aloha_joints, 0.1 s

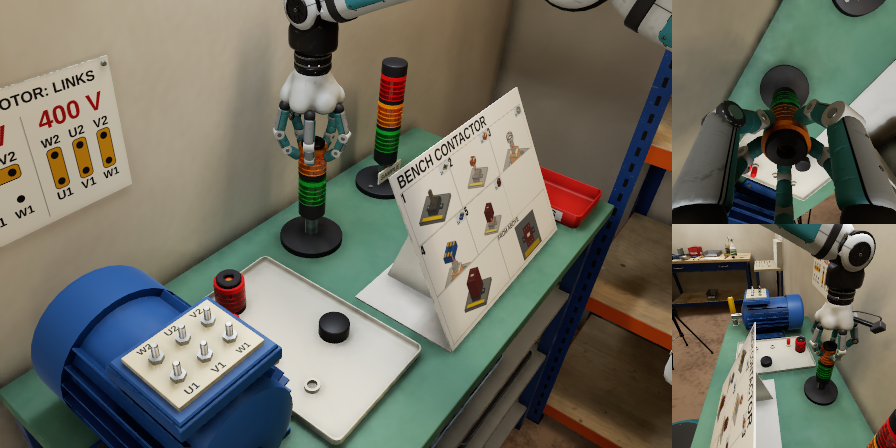R joints 1 65 51 0 65 -162, 780 -13 196, 0 0 -100, -95 32 0, 42, tips 0 -29 146, 30 -10 146, 18 25 145, -16 23 145, -26 -8 145. Torso joints 807. Camera 191 695 737, 48 -64 -61, -78 -62 4
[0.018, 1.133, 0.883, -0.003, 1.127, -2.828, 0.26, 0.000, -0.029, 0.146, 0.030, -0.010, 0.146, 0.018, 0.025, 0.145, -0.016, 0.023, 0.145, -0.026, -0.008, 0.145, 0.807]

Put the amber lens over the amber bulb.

[0.017, 1.147, 0.876, -0.003, 1.119, -2.827, 0.17, 0.000, 0.008, 0.121, -0.017, 0.002, 0.109, -0.010, -0.015, 0.107, 0.011, -0.014, 0.110, 0.017, 0.006, 0.110, 0.807]
